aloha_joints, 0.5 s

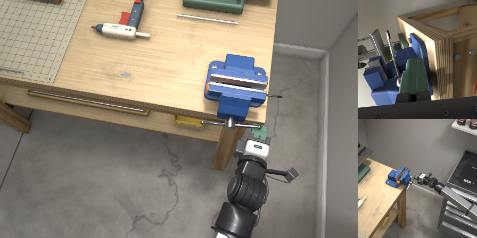R joints 57 94 225 236 13 -21 -106, 587 -980 42, 59 -76 -28, -20 19 -96, 0. Camera 473 -677 790, 32 -18 -93, -55 -83 -3
[0.999, 1.646, 0.225, 0.236, 0.234, -0.366, -1.856, 0.00]

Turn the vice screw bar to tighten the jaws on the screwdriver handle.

[0.992, 1.677, 0.227, 0.238, 0.194, -0.393, -1.811, 0.00]
